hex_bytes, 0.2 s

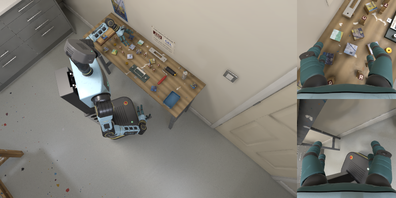R -124 1632 432, 5 54 84, 55 69 -47, 112, tips 19 -66 131, 19 66 131, -19 66 131, -19 -66 131. L -249 1390 1048, 61 77 -16, -25 0 -97, 110, tips 19 63 131, 19 -63 131, -19 -63 131, -19 63 131. Base. Camera 2324, -5 95 32, 100 5 0

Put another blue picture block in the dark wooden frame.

8008008008008008000008008008008008008008008008008008008008818708AB6E57FF95D042800800800800800800800800800800800800800800800
